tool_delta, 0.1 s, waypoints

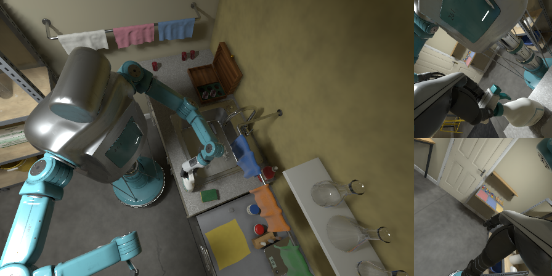R -234 946 -91, 0 100 0, -98 0 -21, 96, tips 15 -12 123, 21 106 124, 4 106 125. L 65 1011 244, 7 97 -25, 96 0 27, 18, tips 15 -29 124, 19 -61 125, 4 -62 126. Base. Camera 1278, 14 91 40, 99 -15 0

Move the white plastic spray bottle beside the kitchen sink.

R500500500500500498500 L502500504500500501484t503462483i500525489m500513494 B500500500
